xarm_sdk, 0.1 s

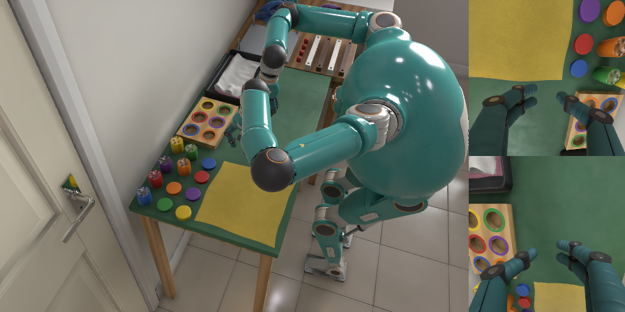R 413 54 101, 14 0 -99, -99 -1 -14, 29, tips 0 -23 145, 12 23 146, -12 22 147. L 421 227 101, 15 0 -99, 99 0 15, 29, tips 0 23 145, 12 -23 146, -12 -23 146. Base. Camera 181 1010 1009, 21 -62 -76, -94 -33 1
right.set_servo_cartesian([412.9, 54.0, 101.0, -172.1, -0.2, -89.6])
right.set_gripper_position(193)
right.move_thumb(0.0, -23.3, 145.3)
right.move_index(11.5, 22.8, 146.2)
right.move_middle(-11.5, 22.1, 146.6)
left.set_servo_cartesian([421.2, 227.2, 100.9, 171.4, -0.2, 89.8])
left.set_gripper_position(196)
left.move_thumb(0.0, 23.5, 145.4)
left.move_index(11.5, -22.7, 146.5)
left.move_middle(-11.5, -22.8, 146.2)
base.move(0.0, 0.0, 0.0)

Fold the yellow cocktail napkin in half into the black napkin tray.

right.set_servo_cartesian([401.8, 98.8, 97.9, -172.1, 0.3, -89.6])
right.set_gripper_position(192)
right.move_thumb(0.0, -23.4, 145.2)
right.move_index(11.5, 22.9, 146.1)
right.move_middle(-11.5, 22.3, 146.5)
left.set_servo_cartesian([409.2, 268.6, 97.9, 172.0, 0.0, 89.8])
left.set_gripper_position(197)
left.move_thumb(0.0, 23.2, 145.3)
left.move_index(11.5, -22.8, 146.4)
left.move_middle(-11.5, -22.9, 146.2)
